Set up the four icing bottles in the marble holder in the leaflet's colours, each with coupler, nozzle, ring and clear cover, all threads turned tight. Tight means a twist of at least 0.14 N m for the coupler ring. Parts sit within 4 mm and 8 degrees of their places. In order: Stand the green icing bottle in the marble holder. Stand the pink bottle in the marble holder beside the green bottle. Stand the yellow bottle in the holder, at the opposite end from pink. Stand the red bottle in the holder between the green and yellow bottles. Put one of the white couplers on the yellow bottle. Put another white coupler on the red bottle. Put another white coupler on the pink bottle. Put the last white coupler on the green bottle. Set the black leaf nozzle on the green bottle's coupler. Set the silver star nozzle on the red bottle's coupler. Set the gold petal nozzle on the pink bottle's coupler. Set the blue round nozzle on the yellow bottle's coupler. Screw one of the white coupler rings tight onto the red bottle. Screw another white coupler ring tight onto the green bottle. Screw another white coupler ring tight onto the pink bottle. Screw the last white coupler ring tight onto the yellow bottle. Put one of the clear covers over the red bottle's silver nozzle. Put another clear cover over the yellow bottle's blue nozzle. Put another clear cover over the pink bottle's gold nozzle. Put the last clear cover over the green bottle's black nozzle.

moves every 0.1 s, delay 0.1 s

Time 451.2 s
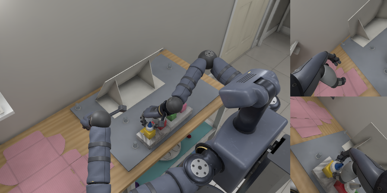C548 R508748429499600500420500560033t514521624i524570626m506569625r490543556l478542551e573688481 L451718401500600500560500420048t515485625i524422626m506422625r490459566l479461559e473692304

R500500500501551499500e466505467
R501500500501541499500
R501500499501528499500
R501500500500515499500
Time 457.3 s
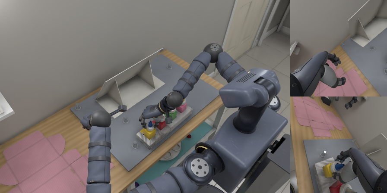C548 R508748429500600500402500522033t514521624i525568626m506570625r490542556l478542551e583679487 L451718401500600500560500420048t515485625i524422626m506422625r490459566l479461559e473692304

R500500499501553500500
R500500499501553500500e463522470
R501500500500547499500e469536474
R501500500500536499500
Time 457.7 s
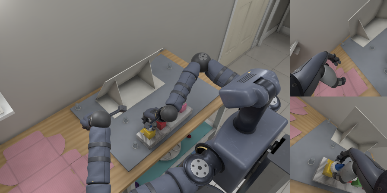C548 R508748429499600500453499588033t514521624i525568626m506570625r490542556l478542551e565688473 L451718401500600500560500420048t515485625i524422626m506422625r490459566l479461559e473692304

R501500499500523499500
R501500499
hold
hold
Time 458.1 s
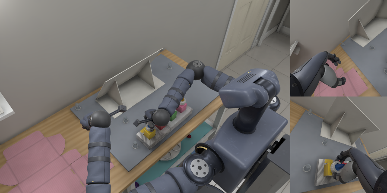C548 R508749429500600500472500596033t514521624i525568626m506570625r490542556l478542551e562691469 L451718401500600500560500420048t515485625i524422626m506422625r490459566l479461559e473692304

R501500500500500500500
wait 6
Rt502517496i498491498m500492497
R501501500500498500500t500502500i500499500m500499500
R501501500500490500500t500499500i500501500m500501500
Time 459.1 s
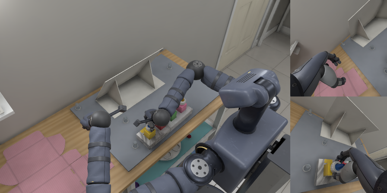C548 R508749429500600500472500596033t515521624i524569626m506570626r490542556l478542551e562691469 L451718401500600500560500420048t515485625i524422626m506422625r490459566l479461559e473692304

R501501500500480500500t500498500i500502500m500503500
R501501500500466499500t499497500i500503500m500504500
R500500500500454499500t499494500i500508500m500506500r500499502l500499501
R500499500499449500500t500496500i499507499r500499504l500498504e534493531
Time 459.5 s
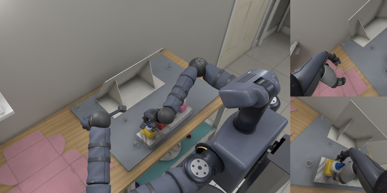C548 R508749429501600501437500578041t515517625i525573626m506574626r490542556l478542551e570689478 L451718401500600500560500420048t515485625i524422626m506422625r490459566l479461559e473692304

R501499500499447500500t500499499i499504499l501497504
R501499501500447500500t500501500i499500500r500499506l501499505
R500499501499449500500i500499500e533500522
R500499500499455501500t500501500r500500504l500500503e525491514
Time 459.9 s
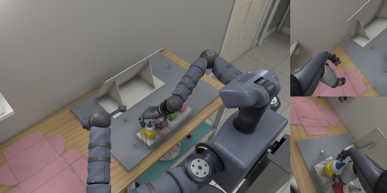C548 R509749429501600501400501510048t515515624i524578625m506578626r490540562l479539556e584688490 L451718401500600500560500420048t515485625i524422626m506422625r490459566l479461559e473692304

R500499501499461501500r500500502
R500499501499463500500r500500502l500500502
R499499501499464500500
R499499501499465500500
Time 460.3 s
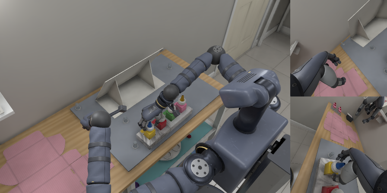C548 R509749429501600502410501457046t515516624i524577625m506578626r490540565l478539559e589686492 L451718401500600500560500420048t515485625i524422626m506422625r490459566l479461559e473692304

R499500500499464500500e495518499
R499500500499460500500
R499500500500457500500
R500500499500454500500e473519483
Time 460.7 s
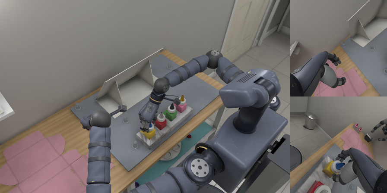C548 R508749429500600501446501416046t515516624i524577625m506578626r490540566l478540560e586694491 L451718401500600500560500420048t515485625i524422626m506422625r490459566l479461559e473692304

R500500500500450500500
R500500500500447500500
R500501499501447500500e460499465
R500500499501455499500
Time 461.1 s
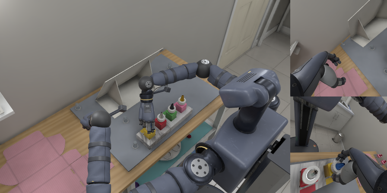C548 R508749429500600500527500404046t515516624i524577625m506578626r490540566l478540560e569701478 L451718401500600500560500420048t515485625i524422626m506422625r490459566l479461559e473692304

R500499500501468499500
R500500501501481500500
hold
R501500501501498500500
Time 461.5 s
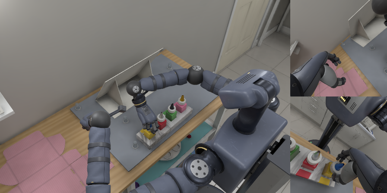C548 R508749429500600500564500423046t515516624i524577625m506578626r490540566l478540560e563701470 L451718401500600500560500420048t515485625i524422626m506422625r490459566l479461559e473692304

hold
Rt500501500i500499500m500498499
Rt500505500i500495500m500494499
R500500500500501500500m500495500
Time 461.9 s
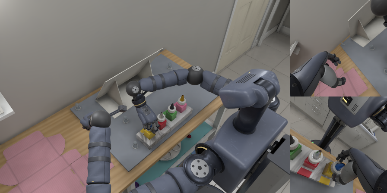C548 R508749429500600500565500424045t515517624i524577625m506576625r490540566l478540560e562700470 L451718401500600500560500420048t515485625i524422626m506422625r490459566l479461559e473692304

Rt500504500i500495500m500496500
R500500500500501500500t500498500i500495500m500496500
R500500500500507500500t500498500i500495500m500495500
R500500500500515500500t501506499i500498499m500499499
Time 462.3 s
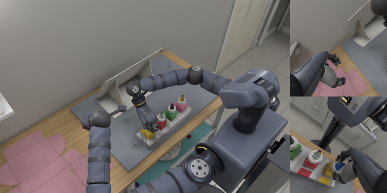C548 R508749429500600500563500422037t515518624i524570625m506571625r490540566l478540560e563701471 L451718401500600500560500420048t515485625i524422626m506422625r490459566l479461559e473692304

R501500501500528501500t502520496i499495498m500496498r500500498l501500498e519499522
R501500501500542501500t503530492i498491497m500491496r500500497
R501500501500550501500t503528492i498487497m500488496r500500497l501500497
R501500500500553501500t503527492i498485496m500486495r500500497e537493531
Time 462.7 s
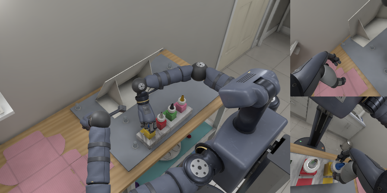C548 R508749429500600501527501404034t515522624i524571625m506571625r490540564l479540558e571701479 L451718401500600500560500420048t515485625i524422626m506422625r490459566l479461559e473692304

R500500500499551501500m500486496r500500497l500500498
R500499500499547501500i498485497r500500497l500500498e529479519
R500499500499543501500r500500497l500501498e521465511
R501500500500538501500
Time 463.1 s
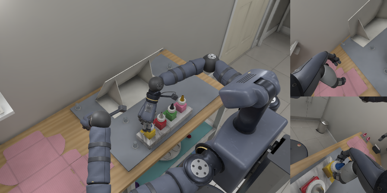C548 R508749429500600501454501411033t514522624i524570625m506570625r490540561l479540555e585695490 L451718401500600500560500420048t515485625i524422626m506422625r490459566l479461559e473692304

R501500500500534500500r500501497l500501498
R500500499500531500500
R501500500500531500500e499484496
R502500499500533500500r500501499l500501498e498508501
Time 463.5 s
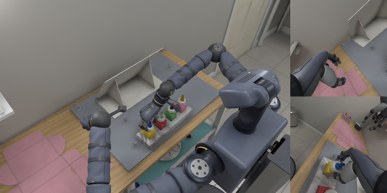C548 R508749429500600501415500447033t514522624i524570625m506570625r490541557l478541553e588680491 L451718401500600500560500420048t515485625i524422626m506422625r490459566l479461559e473692304

R501500500500534500500e494527502
R500500500500539500500e486532497
R500500500501547500500t504527492r499501499
R500500500501552500500
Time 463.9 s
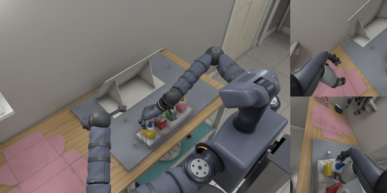C548 R508749429500600500400500506033t514522624i524570625m506570625r490542556l478542551e583689489 L451718401500600500560500420048t515485625i524422626m506422625r490459566l479461559e473692304

R500500499501554500500
R500500499500554499500e461504468
R500500500500553499500
R501500500501545499500e471507470
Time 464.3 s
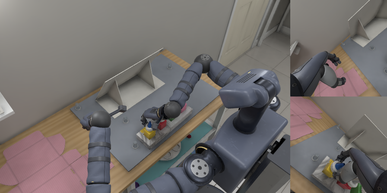C548 R508749429499600500428500569033t515522624i524570625m506570625r490542556l478542551e571691479 L451718401500600500560500420048t515485625i524422626m506422625r490459566l479461559e473692304

R502500499501533499500e481500478
R501500499501519499500
R501500499501508499500
R501500500
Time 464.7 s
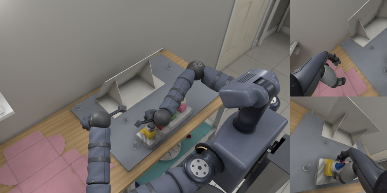C548 R508749429500600501472499596033t515522624i524570625m506570625r490542556l478542551e562692469 L451718401500600500560500420048t515485625i524422626m506422625r490459566l479461559e473692304

hold
Rt504526492i498486496m499488495r500501500
Rt502513497i499493498m500494498
R500500500499499500500t499500500i500501500m501500500r500499500
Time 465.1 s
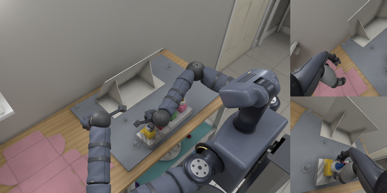C548 R508749429500600501472499596033t515522624i524570625m506570625r490543556l478542551e562692469 L451718401500600500560500420048t515485625i524422626m506422625r490459566l479461559e473692304

R501500500499493500500t499498500i500501500m501502500r500499500
R501500500500484500500t500497500i500502500m500503500
R500500500500469500500t500497500i500503500m500504500e517490519
R500500500500454500500t500496500i500505500m500505500r500499502l500499502
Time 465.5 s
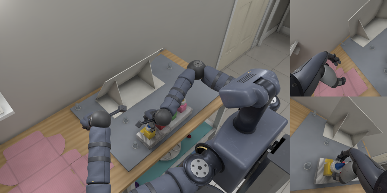C548 R508749429500600501461500592038t515519624i524573625m507573625r490542556l478542551e563692471 L451718401500600500560500420048t515485625i524422626m506422625r490459566l479461559e473692304

R501499500500446500500i500504500r500499504l500499503e536491534
R501499500500444500500t500499500i500502500l501498506
R501499501500445500500r500499506l500499504
R500500501499448500500l500500503e535499523
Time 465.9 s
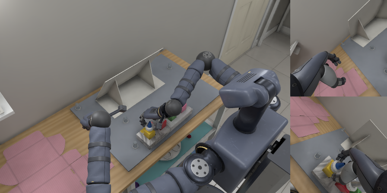C548 R508749429501600501408500540046t515516624i524578625m507577625r490541560l478540554e577688484 L451718401500600500560500420048t515485625i524422626m506422625r490459566l479461559e473692304

R500500500499452500500r500500504l500500502e527490515
R499499500499458500500r500500502
R499498500499463500500r500500502l501500501
R499499501499465500500l501500501
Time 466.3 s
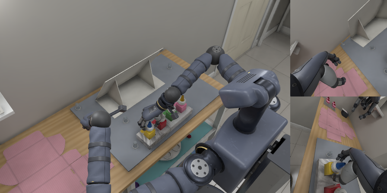C548 R508749429501600501405501469046t515516624i524578625m507578625r490540565l478540558e588686491 L451718401500600500560500420048t515485625i524422626m506422625r490459566l479461559e473692304

R500500501499465500500e500515502
R500500501499464500500l500499501
R500500500500463500500e489522495
R500501500500458500500
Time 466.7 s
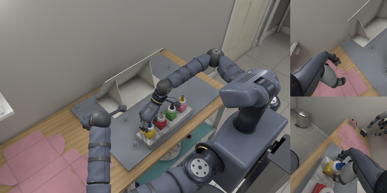C548 R508749429500600501440501420046t515516624i524578625m507578625r490540566l479539559e586694491 L451718401500600500560500420048t515485625i524422626m506422625r490459566l479461559e473692304

R499500499500452500500
R499500499500447500500e464514474
R500500500500445500500
R500500500500453499500
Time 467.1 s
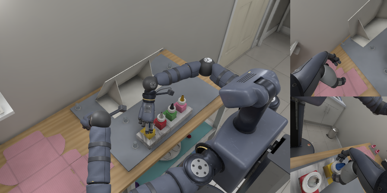C548 R508749429500600500499500400046t515516624i524578625m507578625r490540566l478539559e577701485 L451718401500600500560500420048t515485625i524422626m506422625r490459566l479461559e473691304

R501500499501466499500e474498475
R501500500501481500500
R501500501501493500500
R500500501501498500500
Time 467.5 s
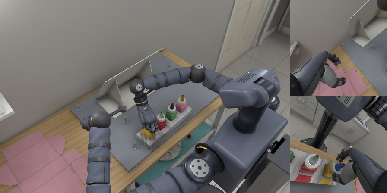C548 R508749429500600500550500414046t515516624i524578625m507578625r490540566l478539559e566701474 L451718401500600500560500420048t515485625i524422626m506422625r490459566l479461559e473692304

hold
R500500500t500501500i500498500m500498500
Rt500505500i500495500m500495500
R500500500500501500500i500495500
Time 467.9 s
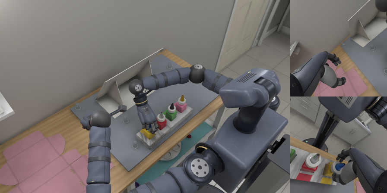C548 R508749429500600500551500414045t515516624i524577626m507577625r490540566l478539559e565701474 L451718401500600500560500420048t515485625i524422626m506422625r490459566l479461559e473692304

Rt500504500i500495500m500495500
R500500500500501500500t500498500i500495500m500495500
R500500500500507500500i500494500m499500500
R500500500500516500500t500503500i500499500m500499500
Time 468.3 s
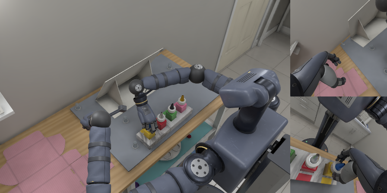C548 R508749429500600500549500413038t515518624i524570626m507571625r490540566l478539559e566701475 L451718401500600500560500420048t515485625i524422626m506422625r490459566l479461559e473692304

R501500501500529500500t501515498i499494498m500494498r500500498l501500499e520498521
R501500501500543501500t502521496i498491497m500491497r500500497l501500497
R501500501500550501500t503518496r500500497
R501499501500552501500t503520495i498489497m499491497r500500497l501500497e535487526
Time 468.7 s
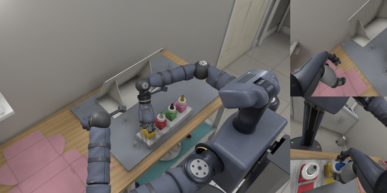C548 R508750429500600501510501400034t514521624i524570625m506570625r490540564l479539558e574701483 L451718401500600500560500420048t515485625i524422626m506422625r490459566l479461559e473692304

R500499500500548501500t504522495i498488497m500490497r500500497e530477520
R500500500499543501500t504525493i498486496m500488496r500500497l501501498e522466512
R500500500499539501500t504527492i498485496r500500497l500500498
R501499500500536500500l500500498
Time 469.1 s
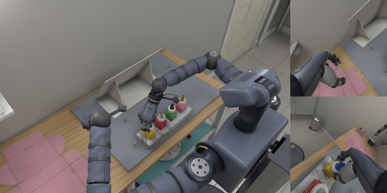C548 R508750429500600501442501419033t514521624i524570625m506570625r490540561l479539555e586692491 L451718401500600500560500420048t515485625i524422626m506422625r490459566l479461559e473692304

R501499500500534500500r500501497l500500498e502471496
R501500500500533500500l500501498e500493499
R501500499500536500500e497518502
R500500500500541500500e490531499
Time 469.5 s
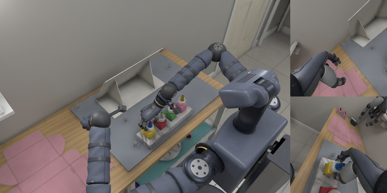C548 R508750429500600501409501459033t514522624i524570625m506570625r490540558l479540552e588681491 L451718401500600500560500420048t515485625i524422626m506422625r490459566l479461559e473692304

R500500501500546500500r499501499l500501499
R500500500501550500500
R500499499501552500500
R500499500501553500500t507526493i498485496m499487495r500502499l500501500
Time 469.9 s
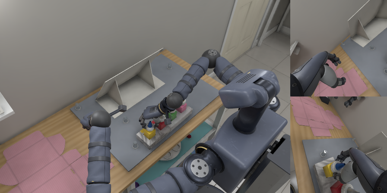C548 R508750429500600500403500524033t512522624i524570625m507570625r490541556l478541551e581689487 L451718401500600500560500420048t515485625i524422626m506422625r490459566l479461559e473692304

R501499501501547500500
R502499501501536500500t514526493m499485495
R502499500500523499500t519525493i497488496
R503499501500512499500t523526493m498484494
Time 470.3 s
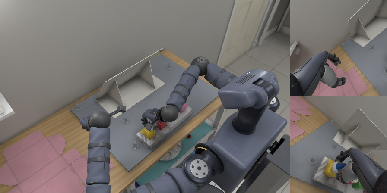C548 R507750429499600500438499579031t502523622i525567625m507572625r490543556l478542551e568692476 L450718401500600500560500420048t515485625i524422626m506422625r490459566l479461559e473692304

hold
hold
Rt518527492i497491497m498482493
R502500502500504499500
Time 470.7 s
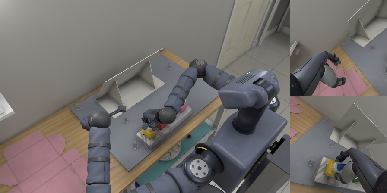C548 R508749429499600501445499584031t508523624i525566624m507572625r490543556l478542551e566693475 L451718401500600500560500420048t515485625i524422626m506422625r490459566l479461559e473692304

R502500502500509499500
R503500502500514499500t520527491
R503500502500516499500
R503500502500514499500e493501492
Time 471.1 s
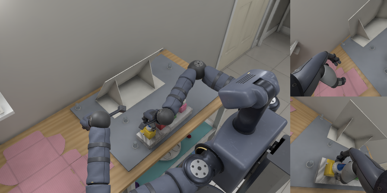C548 R507749429499600501456499590029t514524624i524564624m507573625r490543556l478542551e564694473 L450718401500600500560500420048t515485625i524422626m506422625r490459566l479461559e473692304

Rt506525492i498490498m498478492
Rt490513496m500486496
Rt490505500i500494499m500487496
Rt491506499i500494498m500486496
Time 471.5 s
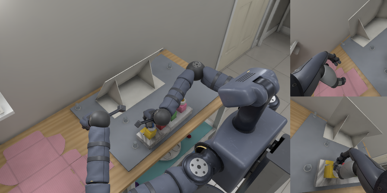C548 R507749430499600501464499593000t527547617i522556622m506565624r490543556l478542551e563694471 L450718401500600500560500420048t515485625i524422626m506422625r490459566l479461559e473691304

Rt492505499
Rt491498501i500499500m499491497r500499502l500499501
Rt491482505i500511502m500503499r500499504l501499502
Rt489471506i501519502m500512500r500498508l501498507
Rt489468507i501518502m500513501r500499506l501498504
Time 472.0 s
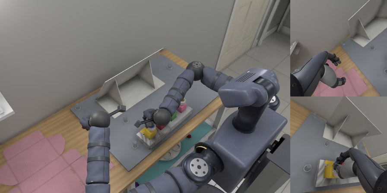C548 R507749430499600501465498594000t527547618i523559624m506565625r490542557l478541552e563693471 L450718401500600500560500420048t515485625i524422626m506422625r490459566l479461559e473691304

Rt487466505l500499502
Rt485464504m500503500r500500503l500500502
Rt483469501
Rt494496500
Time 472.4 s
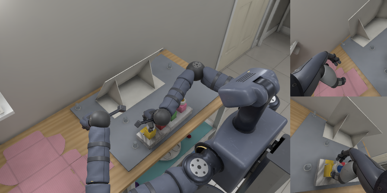C548 R508749429500600501465499594049t517513625i524577626m506578625r490541564l478539557e563694471 L451718401500600500560500420048t515485625i524422626m506422625r490459566l479461559e473691304

Rt501509500r500499501l500500501
Rt504512500
Rt503508500l501500501
hold
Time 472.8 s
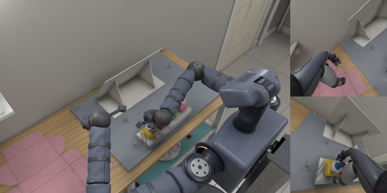C548 R508750429500600501465499593050t513512624i524577626m506577625r490540566l478539559e563694471 L451718401500600500560500420048t515485625i524422626m506422625r490459566l479461559e473691304

hold
hold
hold
hold
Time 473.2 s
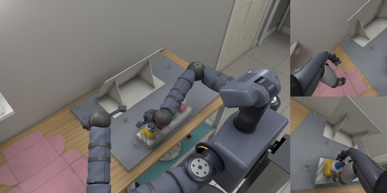C548 R508749429500600501464499593046t514516624i524577626m506577625r490540566l479539559e563694471 L451718401500600500560500420048t515485625i524422626m506422625r490459566l479461559e473691304

hold
R500500500500498500500
R500500500500490500500
R500500500499479500500
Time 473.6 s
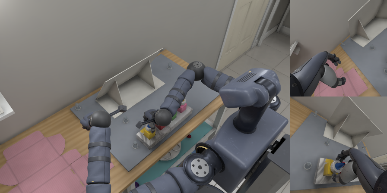C548 R508750429500600501461499592046t514516624i524577626m506577625r490540566l479540559e563694471 L451718401500600500560500420048t515485625i524422626m506422625r490459566l479461559e473691304

R501500500499464500500
R501500501500454500500e530490529
R501499501500460501500
R501499500500472501500
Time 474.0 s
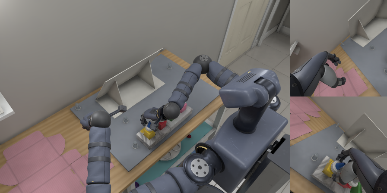C548 R508750429500600501416500554046t514516624i524577626m506577625r490540566l479540559e574690482 L451718401500600500560500420048t515485625i524422626m506422625r490459566l479461559e473692304

R500499499500485500500
hold
hold
hold
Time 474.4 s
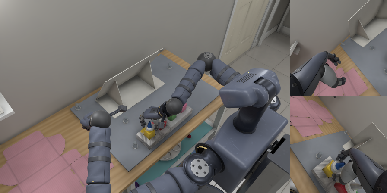C548 R508749429500600501409500542046t514516624i524577626m506577625r490540566l479540559e577691485 L451718401500600500560500420048t515485625i524422626m506422625r490459566l479461559e473692304

R501500501499500500500t501503500i500495500m500496500
Rt501504500i500494500
Rt500504500i500494500m500495500
R500500500500502500500t500504500i500499500m500495500
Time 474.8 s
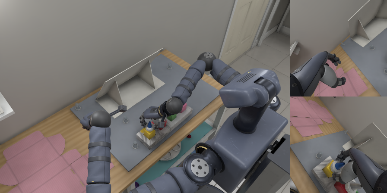C548 R508749429500600500409500542038t515519624i524572626m506573625r490540566l479540559e577691485 L451718401500600500560500420048t515485625i524422626m506422625r490459566l479461559e473692304

R500500500500508500500t500504500
R500500500500515500500i499496499m500499499
R500500500500526500500t501514497i499490498m500494498r500501498l500500498e481500484
R500500500500534500500t502520495i499488497m499490497r500500497
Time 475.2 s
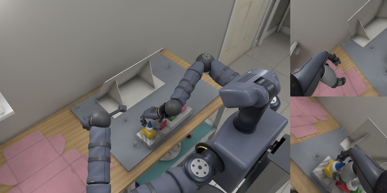C548 R508749429500600500418500557036t514521625i524571625m507572625r490540566l479540559e575691483 L451718401500600500560500420048t515485625i524422626m506422625r490459566l479461559e473692304

R500500499500530500500t504521495m499489497r500500497l500500497
R501500500500522500500t508523494i498489497m499487496r500500497
R502500500501512500500t510525493i497488497m499486495r500500497l501501498
Rt511526492i497487497m499485495r500500497l501501498
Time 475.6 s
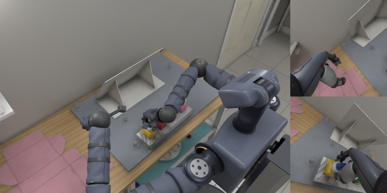C548 R508750429499600500445500584032t510523624i525569625m506572625r490540562l479540556e567693476 L451718401500600500560500420048t515485625i524422626m506422625r490459566l479461559e473692304

Rr500500497l500501498
Rt512525492l500500498
R501499501499501499500r500501497l500500498
R501499501499507499500
